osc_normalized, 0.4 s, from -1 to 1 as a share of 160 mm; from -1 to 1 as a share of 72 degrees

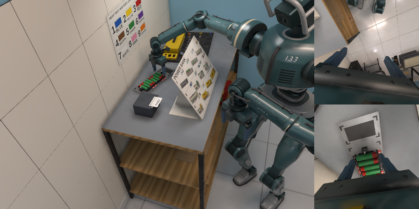R 304 -685 47, 0 0 -100, -24 97 0, 71. L 411 67 223, 0 0 -100, 0 100 0, 110. Base. Camera 973 539 1044, -33 -66 -68, -83 54 -13

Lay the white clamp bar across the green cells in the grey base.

[-0.333, -0.079, 0.329, 0.001, 0.000, -0.368, -0.29, 0.000, 0.000, 0.000, 0.000, 0.000, 0.000, -1.00, 0.000, 0.000, 0.000]
